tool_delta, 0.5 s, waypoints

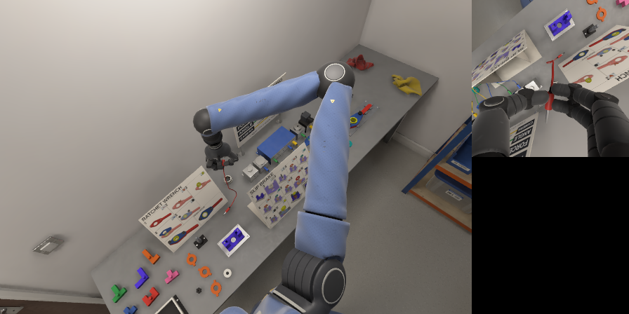R -207 1026 589, 0 100 1, -100 0 -9, 3, tips 0 -14 158, 15 11 160, -15 13 161. Base. Camera 2245, -12 85 52, 99 14 0

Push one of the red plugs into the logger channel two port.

R460447555500500484497t500517489i500487493m500483491
